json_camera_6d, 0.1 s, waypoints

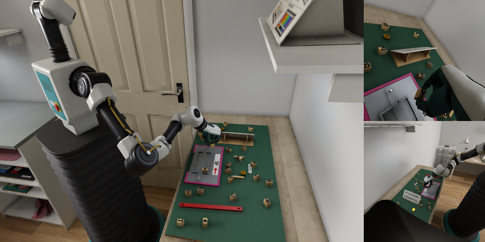R 150 110 1118, 8 85 53, 95 -23 22, 9, tips 16 30 124, 15 65 125, 7 45 63, -10 43 56, -22 41 51. Base. Camera 789, -9 -85 -52
{"arm": {"position": [0.150, 0.110, 1.118], "rotation": [-0.308, -0.480, 0.821, 0.948, -0.231, 0.221], "gripper": 0.009, "thumb": [0.016, 0.030, 0.124], "index": [0.015, 0.065, 0.125], "middle": [0.007, 0.045, 0.063], "ring": [-0.010, 0.043, 0.056], "little": [-0.022, 0.041, 0.051]}, "base": [0.000, 0.000, 0.000]}

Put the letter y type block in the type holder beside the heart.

{"arm": {"position": [0.150, 0.109, 1.119], "rotation": [-0.308, -0.483, 0.820, 0.947, -0.234, 0.218], "gripper": 0.000, "thumb": [0.017, 0.041, 0.121], "index": [0.017, 0.054, 0.123], "middle": [0.007, 0.045, 0.063], "ring": [-0.010, 0.043, 0.055], "little": [-0.022, 0.041, 0.051]}, "base": [0.073, 0.057, -0.241]}
